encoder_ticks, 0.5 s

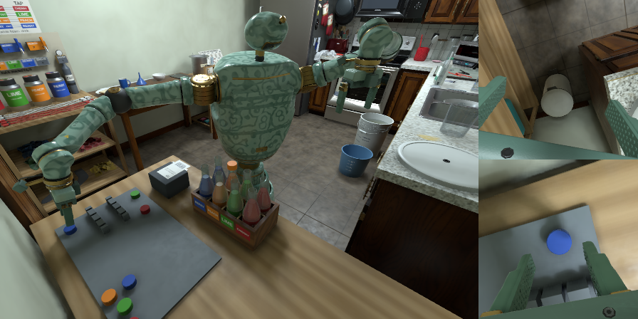R joints 87 94 -96 64 -109 75 14, 329 -760 70, 10 -19 -98, -90 -45 0, 54. L joints 135 44 -97 106 163 -124 106, 427 199 349, 0 0 -100, 0 100 0, 110. Torso joints 295. Base. Camera 979 -406 615, -79 28 -55, 33 94 0
3040,3115,951,2781,804,2904,2212,54,3582,2551,940,3259,3901,637,3258,110,295,0,0,2048

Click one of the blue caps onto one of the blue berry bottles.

2989,3064,901,2708,912,2803,2210,54,3583,2552,940,3259,3901,637,3258,110,295,0,0,2048
